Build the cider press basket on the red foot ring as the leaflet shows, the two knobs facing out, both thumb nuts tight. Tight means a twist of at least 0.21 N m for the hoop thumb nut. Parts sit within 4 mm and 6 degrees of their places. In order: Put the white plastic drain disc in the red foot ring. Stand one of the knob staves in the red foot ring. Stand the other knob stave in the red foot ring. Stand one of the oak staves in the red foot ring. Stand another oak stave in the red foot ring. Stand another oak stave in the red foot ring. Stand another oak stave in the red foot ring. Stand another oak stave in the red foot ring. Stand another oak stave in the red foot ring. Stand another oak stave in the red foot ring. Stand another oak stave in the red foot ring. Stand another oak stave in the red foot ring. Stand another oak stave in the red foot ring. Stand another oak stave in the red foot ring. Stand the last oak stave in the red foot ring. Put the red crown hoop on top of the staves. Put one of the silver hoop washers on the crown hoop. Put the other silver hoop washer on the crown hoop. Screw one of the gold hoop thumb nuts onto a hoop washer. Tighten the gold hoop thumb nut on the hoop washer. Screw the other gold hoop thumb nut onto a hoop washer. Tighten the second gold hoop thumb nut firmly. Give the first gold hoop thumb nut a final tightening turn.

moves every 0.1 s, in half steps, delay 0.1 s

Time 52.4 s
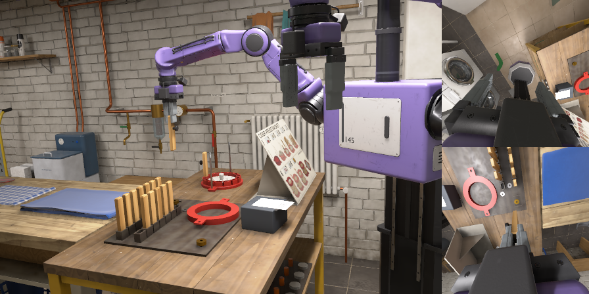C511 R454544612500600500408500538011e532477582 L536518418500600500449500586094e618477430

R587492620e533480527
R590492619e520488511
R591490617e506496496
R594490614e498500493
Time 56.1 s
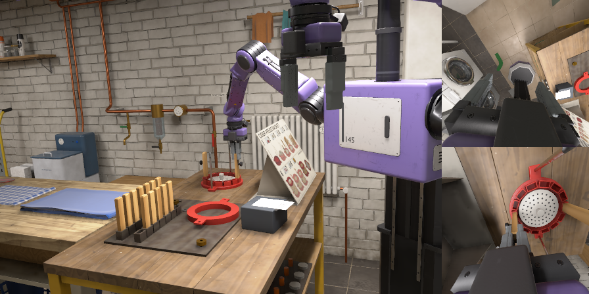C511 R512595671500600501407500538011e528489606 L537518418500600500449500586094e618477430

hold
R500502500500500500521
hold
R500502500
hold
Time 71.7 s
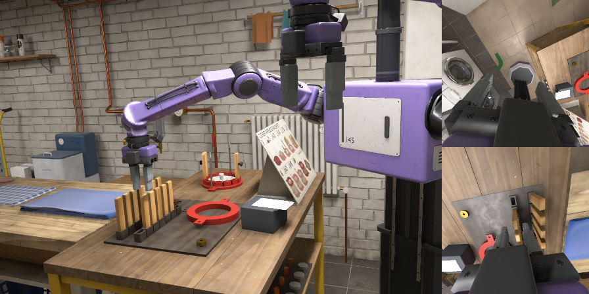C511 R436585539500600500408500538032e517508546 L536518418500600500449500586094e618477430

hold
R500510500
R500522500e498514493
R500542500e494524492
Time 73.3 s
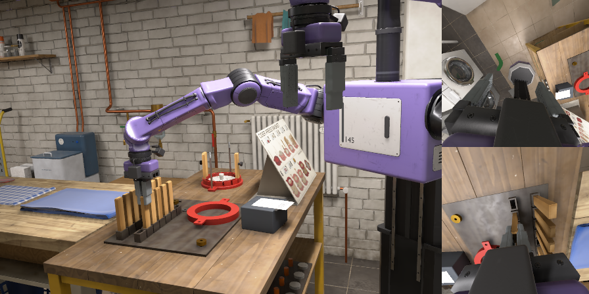C511 R436596539500600500407500538012e515513545 L536518418500600500449500586094e618477430

R500498500
R500484500
R500464500
R500428500
R500396500
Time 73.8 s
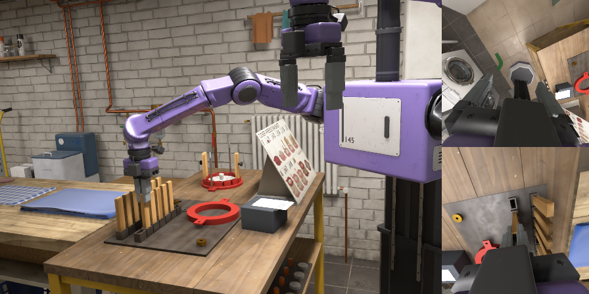C511 R436593539500600500407500538011e516512545 L536518418500600500449500586094e618477430

R500368500
R502356501e519446514
R503352505e517450518
R505356512501498498500e516454522
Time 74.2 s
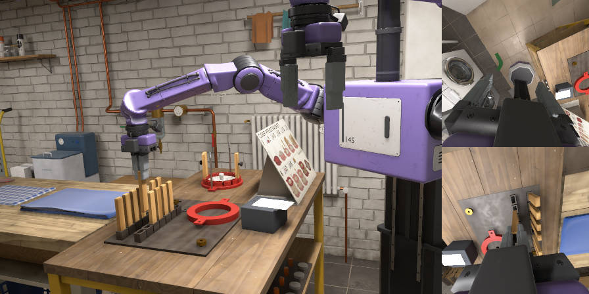C511 R436574539499600500408500538011e518504547 L536518418500600500449500586094e618477430

R511366537501494498500e518448529
R521384566501488498500
R533416599500482500500
R541446622500478500500
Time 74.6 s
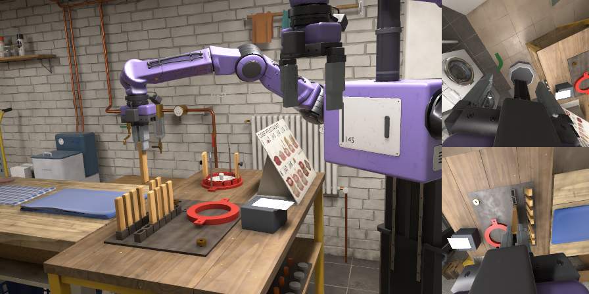C511 R438553545500600500406500534011e521496550 L536518418500600500449500586094e618477430

R545472636500474500500
R547484641501472498500
R547490641501472498500
R547492641501472498500e527458546
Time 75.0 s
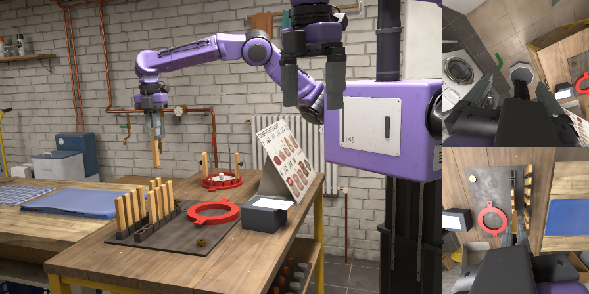C511 R445548566500600500402500521011e527485557 L537518418500600500449500586094e618477430

R547492643502474501500e525466548
R547492641502474501500e523470552
R547490641502474501500e521474559
R547490641501472498500e517476564
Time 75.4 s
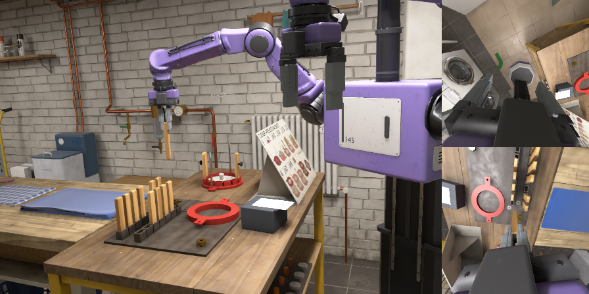C511 R452547588500600500400500507011e531479565 L536518418500600500449500586094e618477430

R547492643501472498500e516482568
R545492642500472500500e515486570
R545494642500474500500
R547492641502474501500
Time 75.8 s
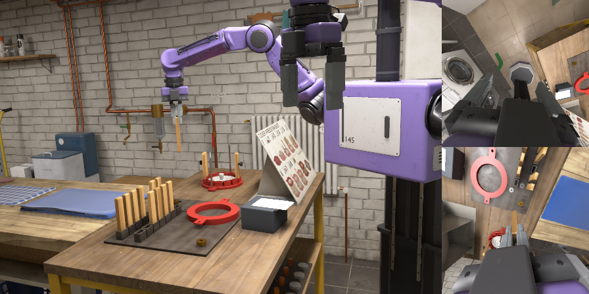C511 R459545610500600500400500491011e534475575 L536518418500600500449500586094e618477430

R547494641502474501500
R547498641502474501500e507506569
R547506641500472500500e496514560
R545514641501472498500e484524550
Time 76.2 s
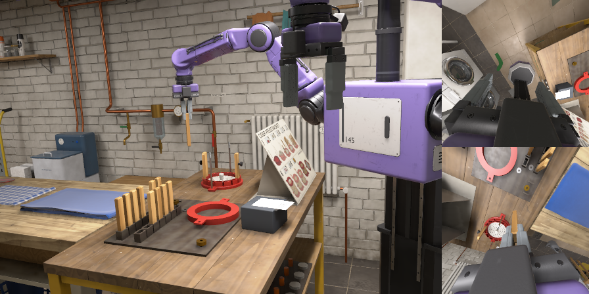C511 R466544632500600500403500477011e537475588 L537518418500600500449500586094e618477430

R545530636503472499500e481530553
R542548631502472501500e477538553
R541564622502474501500e479542558
R537570613502474501500e482544562
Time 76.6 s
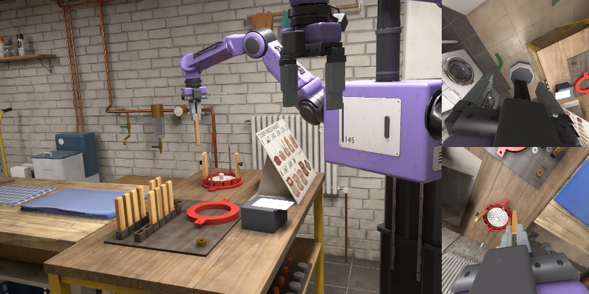C511 R473549653500600499407500463011e534479596 L536518418500600500449500586094e618477430

R530562591502480501500
R520548567502484501500
R511528539
R505514516
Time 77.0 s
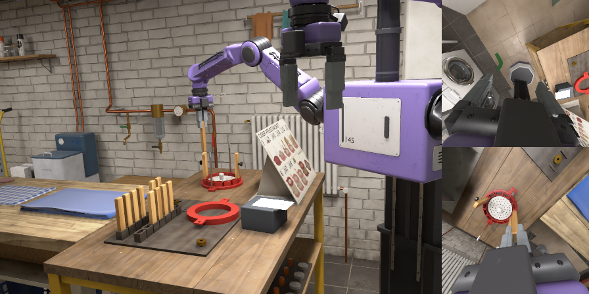C511 R478559668500600500412500452011e532485606 L536518418500600500449500586094e618477430

hold
hold
hold
hold
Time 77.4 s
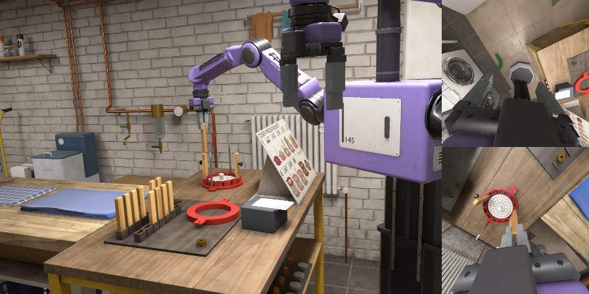C511 R478560669500600500413500451011e532486607 L536518418500600500449500586094e618477430

R502510501
R502526501
R503556499
R501584498
R500608500499500502500
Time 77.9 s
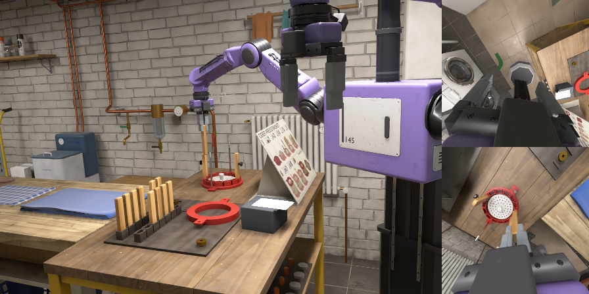C511 R478563669500600500413500452011e532487608 L537518418500600500449500586094e618477430

R499620502e474538515
R500616500e474540515
R500602500e477538514
R501580498e484532512
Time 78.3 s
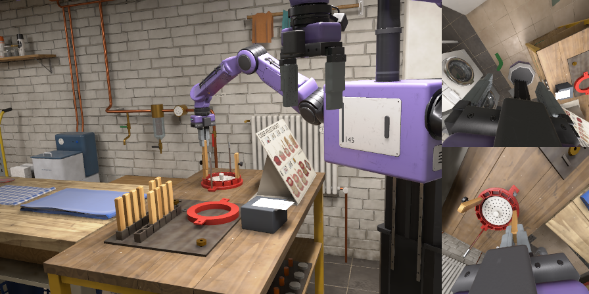C511 R478581669500600500413500451011e528493610 L536518418500600500449500586094e618477430

R503562499
R503546499
R502536501
R500524500
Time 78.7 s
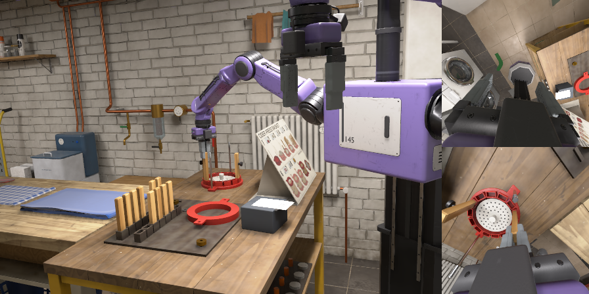C511 R478592669499600500413499452011e526497612 L536518418500600500449500586094e618477430

hold
hold
hold
hold
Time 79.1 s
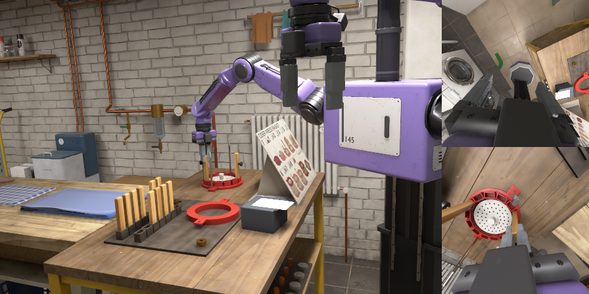C511 R478595669499600500413499451011e525499613 L536518418500600500449500586094e618477430

hold
R500500500500500500521
hold
hold
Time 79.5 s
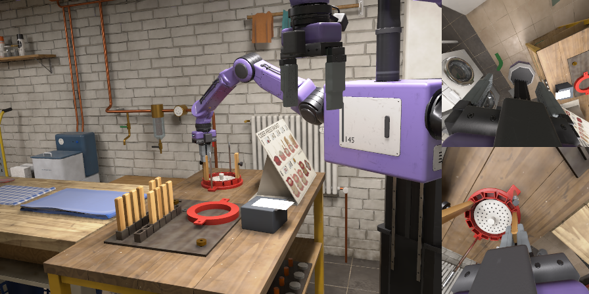C511 R478595669499600500413499452026e525499613 L536518418500600500449500586094e618477430

hold
R502490501
R502476501
R501446498
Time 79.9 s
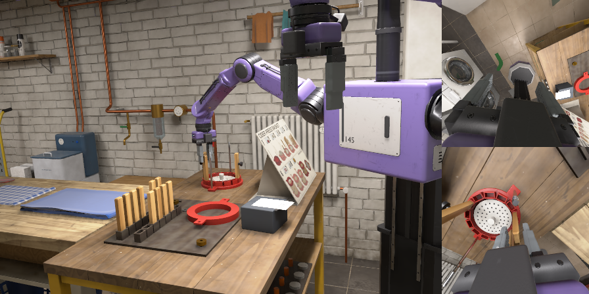C511 R478595669499600500413499452032e525499613 L536518418500600500449500586094e618477430

R499412496
R489396475500506500500
R474400443500514500500e505452445
R458424409498524499500e494458427
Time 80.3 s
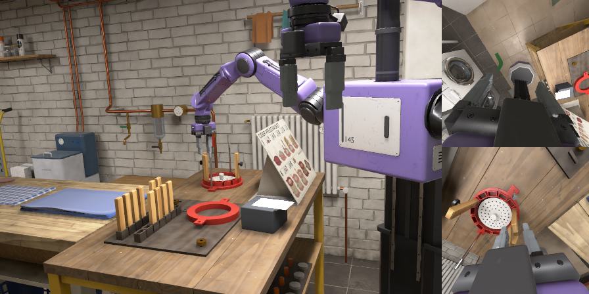C511 R478585668499600500412499452032e528493610 L536518418500600500449500586094e618477430

R447454384499528497500
R439480369499532497500
R438498365499532497500
R436506364498532499500
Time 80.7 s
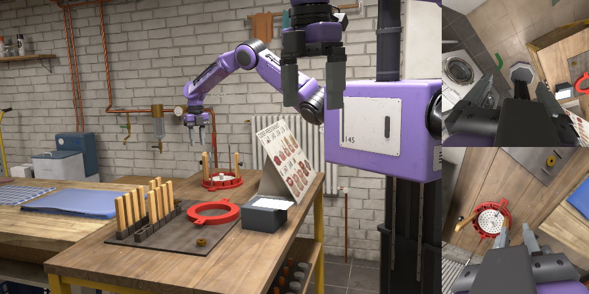C511 R471575653499600500407499464032e526487598 L537518418500600500449500586094e618477430

R438510365500532500500e476504417
R438512365500532500500e476510417
R439512363500532500500e478514419
R437512362498532499500e480518426
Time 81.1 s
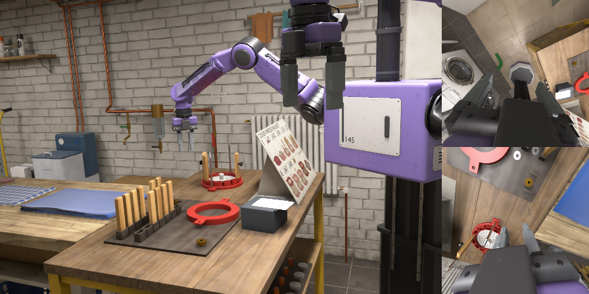C511 R461576632500600501402500481032e522487585 L537518418500600500449500586094e618477430

R436512364498532499500e481524429
R436512366498532499500
R438512365498532499500
R438512365499534502500
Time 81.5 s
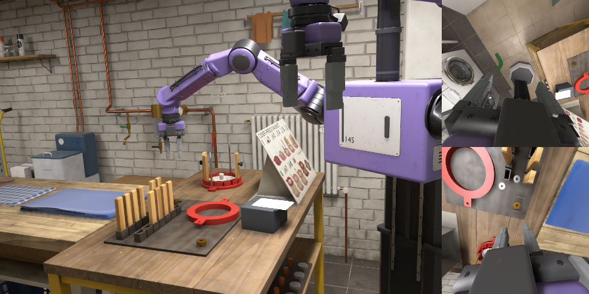C511 R451578611500600500400500499032e519491573 L536518418500600500449500586094e618477430

R438512365499532502500
R436512364499532502500
R436512364498532499500e477558455
R438512365498532499500e478564457
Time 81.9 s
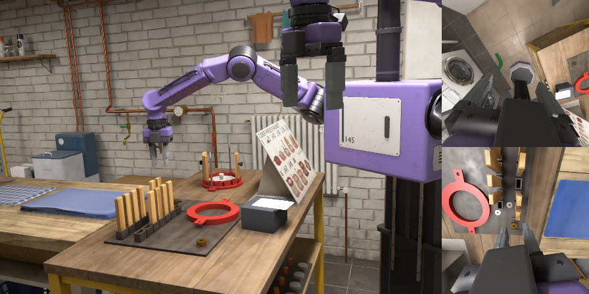C511 R441580589500600500401500517032e516497565 L536518418500600500449500586094e618477430

R440514367500532500500
R448518387499528502500
R463526419499520502500
R479526453
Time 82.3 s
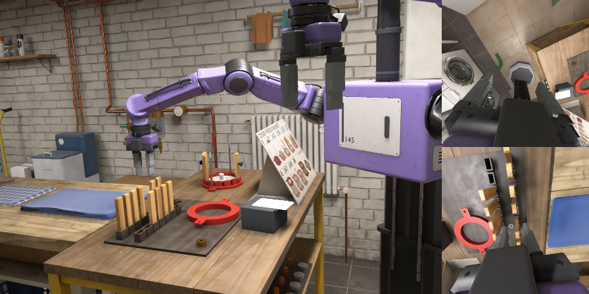C511 R431582569500600501406500533032e512507559 L536518418500600500449500586094e618477430

hold
R496508492
hold
hold
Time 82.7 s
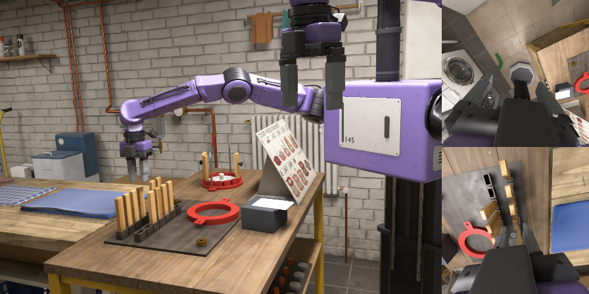C511 R428585563500600500407500538032e510512558 L536518418500600500449500586094e618477430

R500500500
hold
R499506502500502500500
R499514502
R500532500
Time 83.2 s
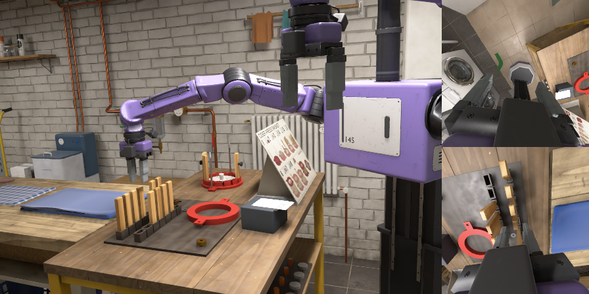C511 R428585563500600500407500538032e510512558 L536518418500600500449500586094e618477430

R500550500
R500558500
R500552500
R500536500
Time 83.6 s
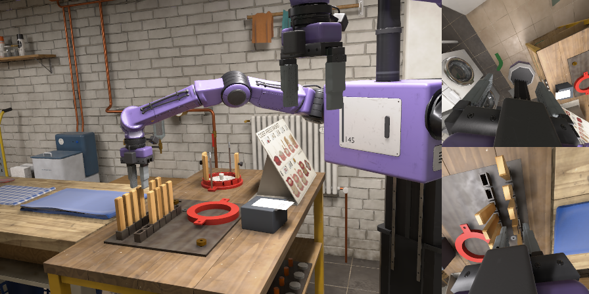C511 R428591563500600500408500538032e510515558 L536518418500600500449500586094e618477430

R500520500
hold
hold
hold
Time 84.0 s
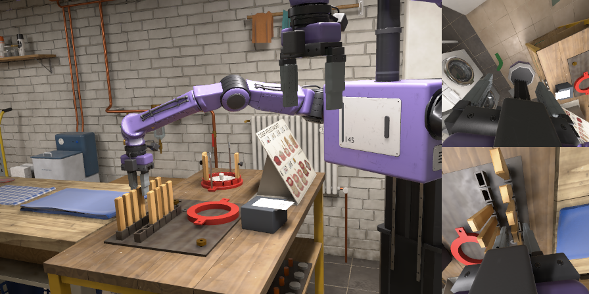C511 R428596563500600500408500539032e509518558 L536518418500600500449500586094e618477430

R500500500500500500468
hold
hold
hold
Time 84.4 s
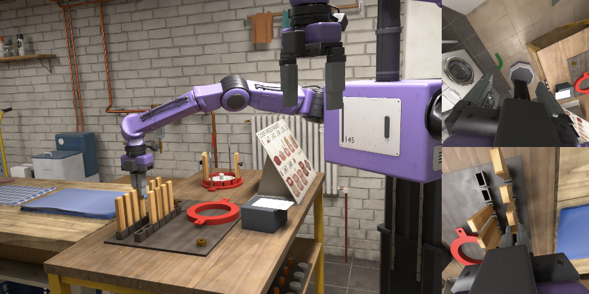C511 R428596563500600500408500538011e509518558 L536518418500600500449500586094e618477430

R500496500
R500482500
R500464500
R502428501500502500500
R503398503500506500500
R509376511500520500500e516440503
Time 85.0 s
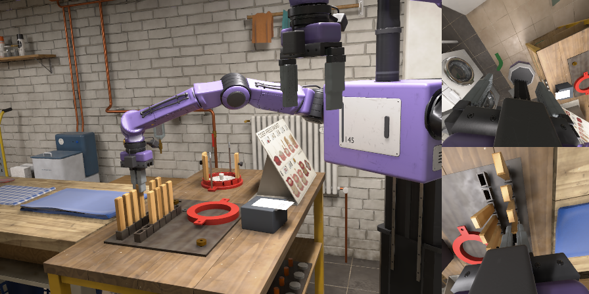C511 R428592563500600500408500539011e509515558 L536518418500600500449500586094e618477430

R514372521501532498500e522440505
R521378534501544498500
R524388543501548498500
R530404556500550500500
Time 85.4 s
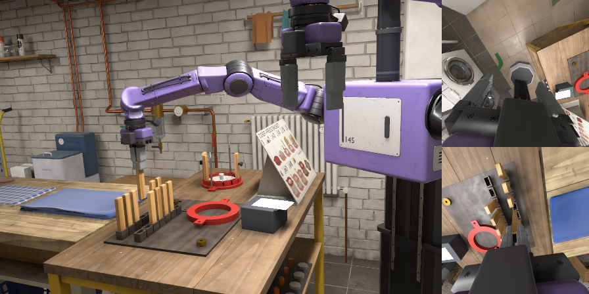C511 R430573565500600500414500551011e513506559 L537518418500600500449500586094e618477430

R537422567500552500500
R547442582500552500500
R554458595501552498500
R561474606501550498500e531452514
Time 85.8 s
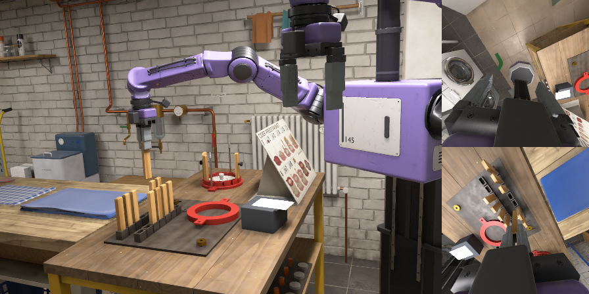C511 R435559575499600500431499573011e518495561 L536518418500600500449500586094e618477430

R563482611501550498500e529458514
R565488613500550500500e527462515
R564488615500552500500e523466520
R564488615500552500500e519472525
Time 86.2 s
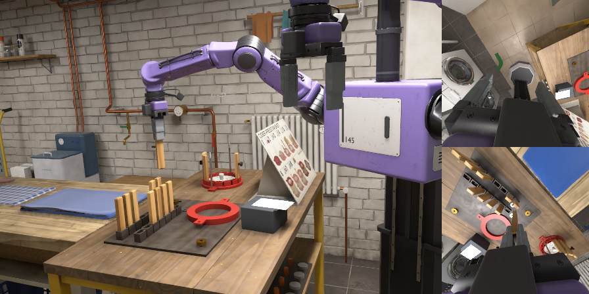C511 R444556592500600500453500589011e523488563 L536518418500600500449500586094e618477430

R566488616501552498500e516476528
R566488616501550498500e513480531
R566490616501550498500e511482533
R564488615500550500500e509486537
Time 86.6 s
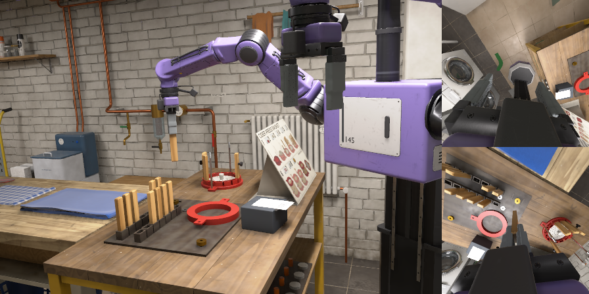C511 R454554610500600500480500598011e525484568 L536518418500600500449500586094e618477430

R564488615500550500500
R565488613500552500500
R565488613501552498500
R565490613501552498500
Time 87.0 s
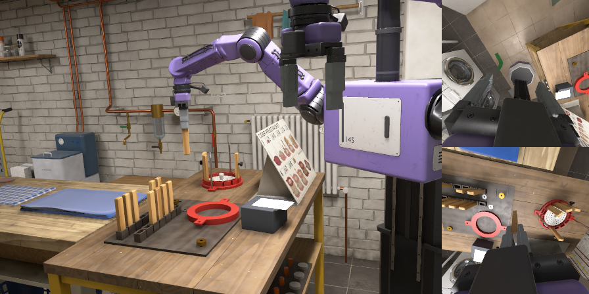C511 R464552628500600499507501600011e527481574 L536518418500600500449500586094e618477430

R564492615501550498500e501502551
R564494615502550501500e499506554
R564498615502550501500e499510556
R560518607502548501500e496516558
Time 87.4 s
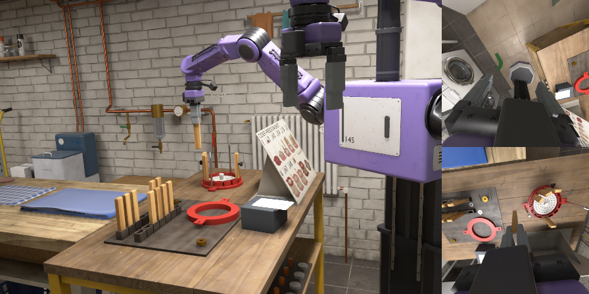C511 R474551646500600499535501594011e528481583 L536518418500600500449500586094e618477430

R554540593500542500500e491522554
R538556565500530500500
R521554538
R508538515
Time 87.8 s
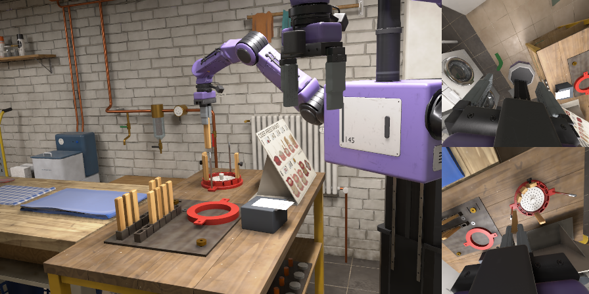C511 R483555661500600499556501583011e527484591 L537518418500600500449500586094e618477430

hold
hold
R501502498
hold
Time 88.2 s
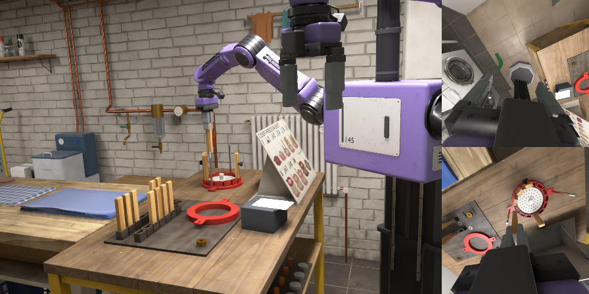C511 R484560663500600500558500581011e526486593 L536518418500600500449500586094e618477430

hold
R500500500
hold
R500504500
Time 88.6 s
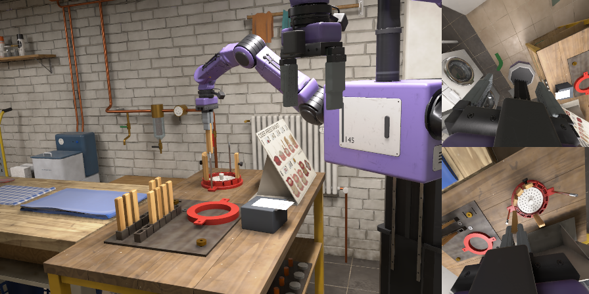C511 R484560663500600500558500581011e525486593 L536518418500600500449500586094e618477430

R497516501
R497540503
R495570503501500498500
R497598501
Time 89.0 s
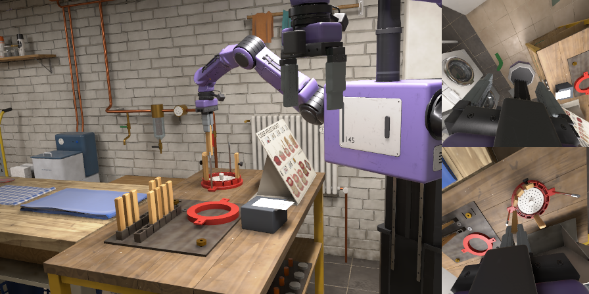C511 R484563663500600500558500581011e525486593 L537518418500600500449500586094e618477430

R500618500e469544511
R500618500e469546511
R502610501
R502590501
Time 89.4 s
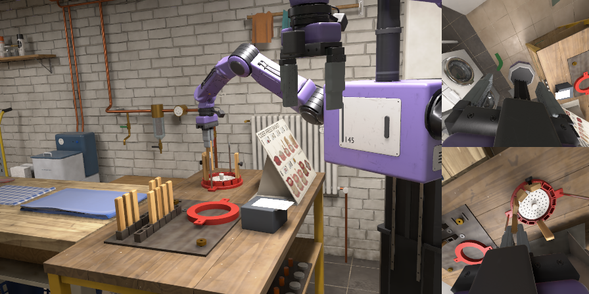C511 R483581663501600500558500581011e521493595 L536518418500600500449500586094e618477430

R502572501
R503554499
R501542498
R500532500
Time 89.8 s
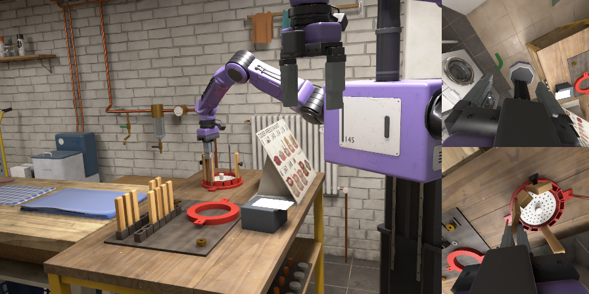C511 R484592663501600500558500581011e518498597 L536518418500600500449500586094e618477430

hold
hold
hold
R500502500500500500521
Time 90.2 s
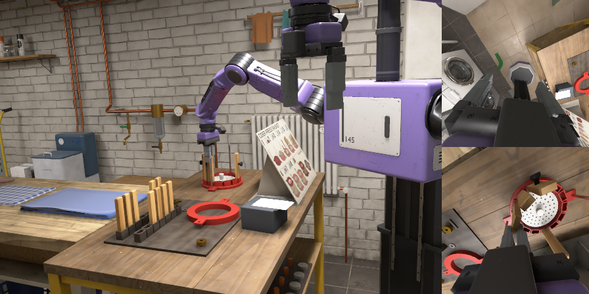C511 R484595663501600500558500581011e517500598 L537518418500600500449500586094e618477430

hold
hold
hold
R500496500
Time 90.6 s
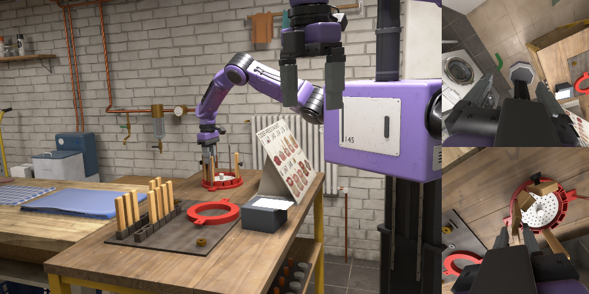C511 R483596663501600500558500581032e517500598 L536518418500600500449500586094e618477430

R500482500
R500462500
R500430500499500502500
R500404500e519458479
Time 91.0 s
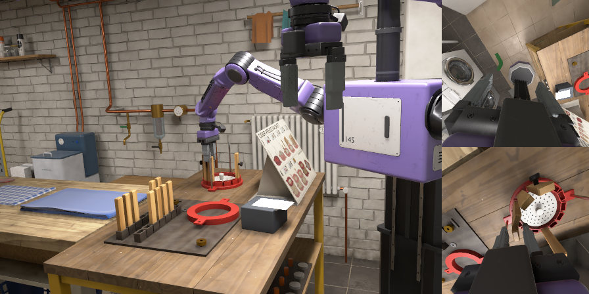C511 R483593663501600500558500581032e518499598 L536518418500600500449500586094e618477430

R502402501
R503418499
R501450498500500500500
R500476500
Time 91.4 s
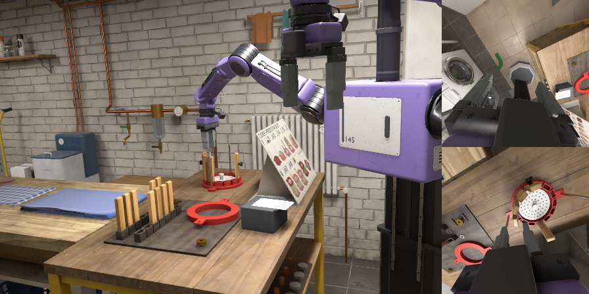C511 R484578663500600500558500581032e521493595 L537518418500600500449500586094e618477430

hold
hold
hold
hold
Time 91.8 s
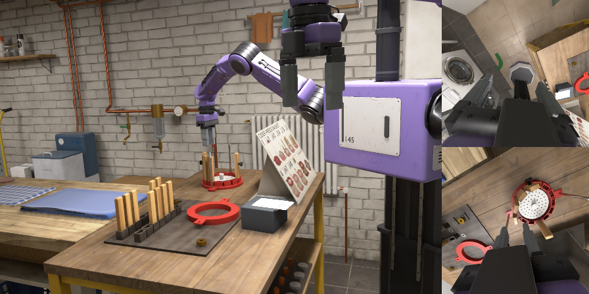C511 R483577663500600500558500581032e521491595 L536518418500600500449500586094e618477430

hold
hold
B497500505
B488500518
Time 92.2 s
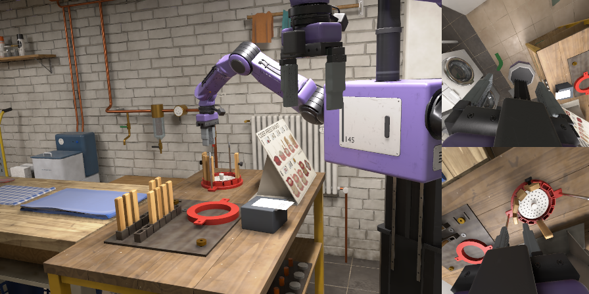C511 R483577663500600500558500581032e521491595 L537518418500600500448500586094e618477430

R501498498 B476499535
R505494497 L511498497 B465499547
L517496499 B459499550
R508496502 B459499551
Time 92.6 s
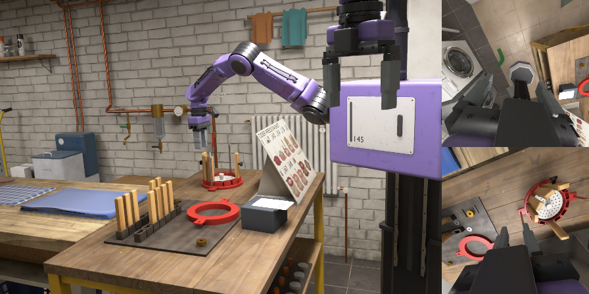C511 R476577649500600500547500588032e522491588 L560519413500600500438500578094e637477435

B464500546
B474500532
R492506498 B487501514
R494504498 L487504496 B503501509
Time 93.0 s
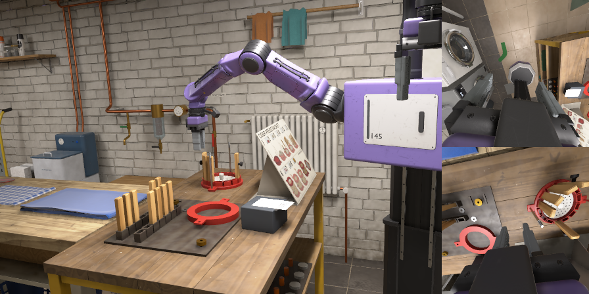C511 R474576639500600500536500593032e527491582 L588518415499600500429500570094e663477446

B519501521
R493502496 L494504494 B534502544
R494500487 B546504564
R495496482 L502508482 B554505573
